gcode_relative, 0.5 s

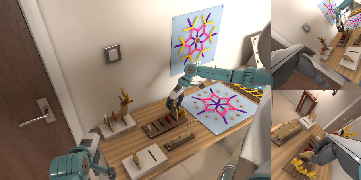R 479 -327 100, 0 1 -100, 42 91 1, 16, tips 15 32 124, 21 62 125, 4 63 125. L 496 197 287, 17 -19 -97, -63 74 -26, 96, tips 15 12 123, 21 -106 124, 4 -106 125. Base. Camera 131 407 833, 52 -61 -60, -80 -60 -7

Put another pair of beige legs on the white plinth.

T1 G91 G1 X0.0 Y-0.1 Z-14.1 A0.0 B0.0 C0.0 S14.5
T1 M100 (thumb) -0.1 3.1 0.0
T1 M100 (index) 0.0 -2.9 0.0
T1 M100 (middle) 0.5 -2.5 0.0
